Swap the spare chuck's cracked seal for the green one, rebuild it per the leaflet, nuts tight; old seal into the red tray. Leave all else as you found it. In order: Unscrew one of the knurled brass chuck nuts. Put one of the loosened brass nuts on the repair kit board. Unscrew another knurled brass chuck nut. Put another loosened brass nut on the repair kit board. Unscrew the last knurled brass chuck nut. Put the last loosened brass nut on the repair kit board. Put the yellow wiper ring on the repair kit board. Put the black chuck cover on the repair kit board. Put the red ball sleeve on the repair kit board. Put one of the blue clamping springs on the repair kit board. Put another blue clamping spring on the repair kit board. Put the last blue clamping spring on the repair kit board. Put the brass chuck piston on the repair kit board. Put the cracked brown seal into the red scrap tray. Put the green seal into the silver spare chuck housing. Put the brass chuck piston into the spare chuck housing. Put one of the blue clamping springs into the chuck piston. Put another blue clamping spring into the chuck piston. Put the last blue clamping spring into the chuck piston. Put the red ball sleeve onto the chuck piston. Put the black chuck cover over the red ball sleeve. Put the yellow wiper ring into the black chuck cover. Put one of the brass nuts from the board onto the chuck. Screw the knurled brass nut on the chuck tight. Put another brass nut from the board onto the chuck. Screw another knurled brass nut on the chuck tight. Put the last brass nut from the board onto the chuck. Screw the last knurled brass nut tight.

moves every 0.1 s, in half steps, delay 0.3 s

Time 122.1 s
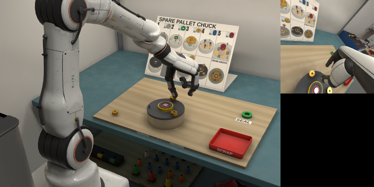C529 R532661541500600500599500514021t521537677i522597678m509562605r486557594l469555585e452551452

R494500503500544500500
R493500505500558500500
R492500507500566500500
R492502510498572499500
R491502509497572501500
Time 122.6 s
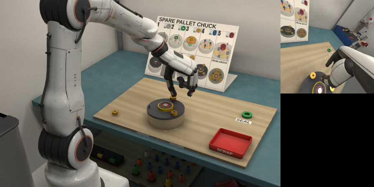C529 R531661542500600500600500492021t521537677i522597678m509562605r486557594l469555585e454552457

R491502509499572502500
R491502509499570502500
R493502508499570502500
R493502508499570502500
R493502508499570502500
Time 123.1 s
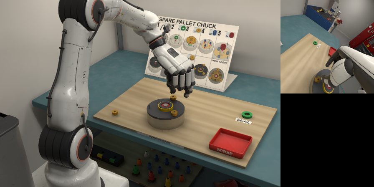C529 R529661544501600501574500432021t521537677i522597678m509562605r486557594l469555585e460559475

R493502508499572502500
R494502506501570503500
R494502506501570503500
R494500506501572503500
R493502508501572503500
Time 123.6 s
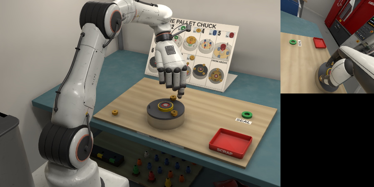C529 R527661547501600500516499401021t521537677i522597678m509562605r486557594l469555585e470571490

R493502508502572501500
R494500506502568501500
R495498504504560502500
R496500503504552502500
R496500503502544501500
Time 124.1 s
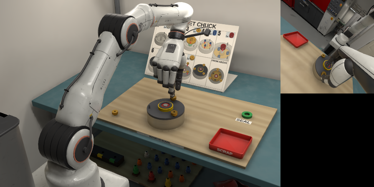C529 R525662549501600499451500413021t521537677i522597678m509562605r486557594l469555585e481582495

R496500503502538501500
R497502501504536502500
R497504501504534500500
R500508500503526499500
R500510500502516501500
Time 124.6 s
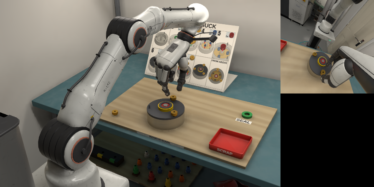C529 R524662551500600498416500445021t521537677i522597678m509562605r486557594l469555585e486584493

R498506499502508501500
hold
R499498497503500499500
hold
hold
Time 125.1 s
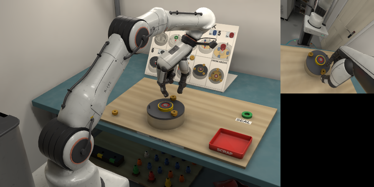C529 R523665552500600499407499464021t521537677i522597678m509562605r486557594l469555585e488583491

R498504499
R498512499
R499518497
R499518497
R499514497
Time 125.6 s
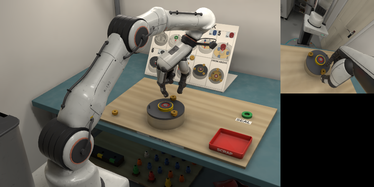C529 R523665552500600500407500464021t521537677i522597678m509562605r486557594l469555585e488582490

R501508498
R499504497
hold
hold
Rt500505500i500496500
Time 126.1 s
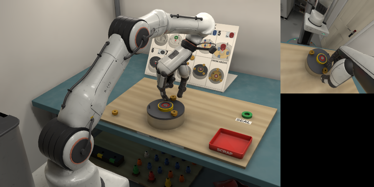C529 R523669552500600500407500464021t521537677i522597678m509562605r486557594l469555585e488583491

R500498500t500507500i500491500
Rt500507500i500494500
Rt500506500i500493500
R499498497t500502499i500497499
Rt500506498i501492498m500500498r500500498l501500498
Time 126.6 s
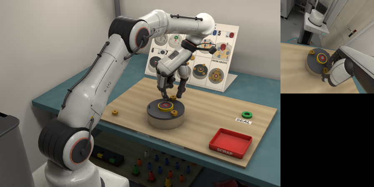C529 R523670552500600500407500464013t522542677i522591679m509562605r486557594l469555585e488583491

Rt500509497i501490497m500500495r500500496l501501496
Rt501508498i501493498r500500496
Rm500500495r500500496l501501496
Ri501493498m500500496r500500496l501501496
Rm500500496r500501496
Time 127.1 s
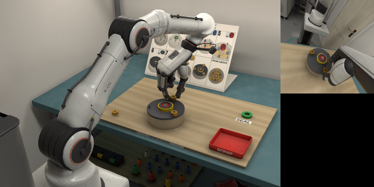C529 R523670552500600500407500464007t521545676i522586678m509562602r486557591l470556582e488583491

Rt501508498m500500496r500501496l500501497
Rm500500496r500501496l500501497
Rm500500496r500501496l500501497
Ri501492498m500500496r500501496l500501497
hold
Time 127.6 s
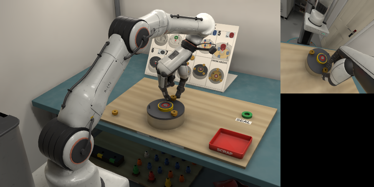C529 R523670552500600500407500464008t522545676i522586678m509562595r486558585l470558577e488583491

Rm500501497r499502498l500501498
hold
hold
R499498497500492500500
R499498497500484500500
R499498497500472500500
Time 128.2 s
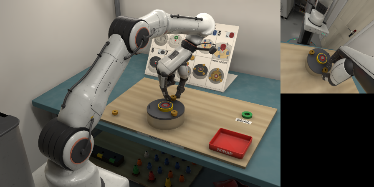C529 R523670552500600500407500464008t522545676i522586678m509563590r486560580l469559572e488583491

R499498497500462500500
R498498499500450500500
R498498499498438499500
R496500498498434499500
R497500496498432499500
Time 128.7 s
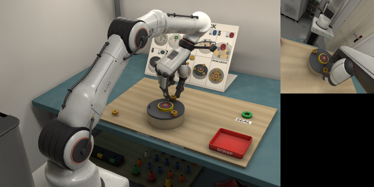C529 R523670551500600501416500446008t521546676i522587678m509563589r486560580l469560572e487584493

R499498497498432499500
R499496497499430497500
R499498497499432497500
R499498497498432499500
R499498497498430499500
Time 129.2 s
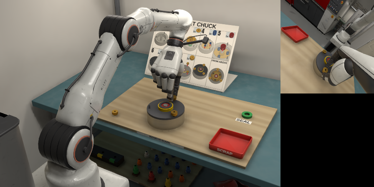C529 R523670551499600501462501407008t522546676i522587678m509563589r486560580l469560572e479583497

R499496497499432497500
R499496497499432497500
R499496497501432498500
R499496497501432498500
R499496497501432498500
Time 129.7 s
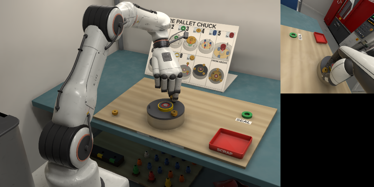C529 R523670551499600500526500404008t521546676i522587678m509563589r486560580l469560572e469573492

R499496497501432498500
R499496497501432498500
R499498497503432499500
R499498497503432499500
R499496497503434499500
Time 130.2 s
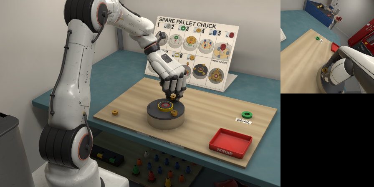C529 R523670551499600499579500439008t521546676i522587678m509563589r486560580l469560572e460562480

R499496497503436499500
R499496497503446499500
R499496497503456499500
R499498497503468499500
R499496497502480501500
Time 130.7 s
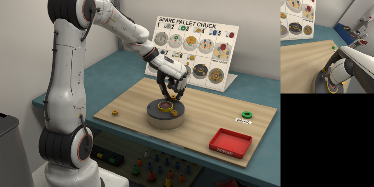C529 R524670550500600499600500499008t521546676i522587678m509563589r486560580l469560572e455554464

R499494497
R498492499502498501500
hold
hold
hold
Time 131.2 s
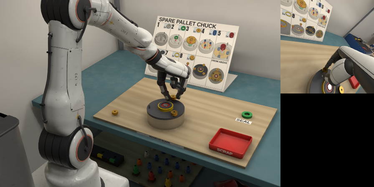C529 R524669550500600499597500525008t522546676i522587678m509563589r486560580l469560572e453552458

R499486497
R501476498
R510470499502506501500
R522472501500512500500
R535478503500518500500
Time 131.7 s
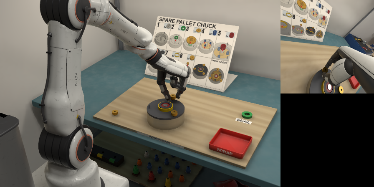C529 R524668550500600500597500525008t522546676i522587678m509563589r486560580l469560572e453552457

R544488504500522500500
R549496502500524500500
R553498504500526500500
R565498506499532497500
R577498506499536497500
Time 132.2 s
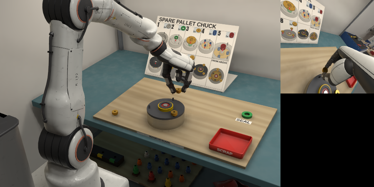C529 R531662551500600500599500513008t522546676i522587678m509563589r486560580l469560572e455553459

R585500508501542498500
R585504508500542500500
R578526507498540499500
R566552505499532497500
R542574503499520497500
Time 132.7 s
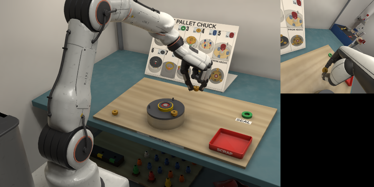C529 R549662554499600501598501481008t522546676i522587678m509563589r486560580l469560572e465559473

R518578501499508497500
R504564500
R498542499502500496500
R496520498
R499510497t501505499i501493498r500501499
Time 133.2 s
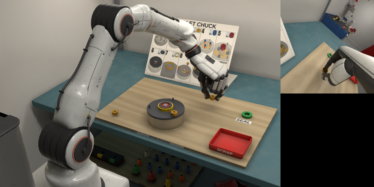C529 R564677555499600499590501457008t522546676i522587678m509563589r486560580l469560572e478573487

R499504497t500502500i500498500
Rt500499500i500501500r500499500
R498498499t500499500i500502500r500499500
Rt500498500i500502500
Rt500498500i500502500
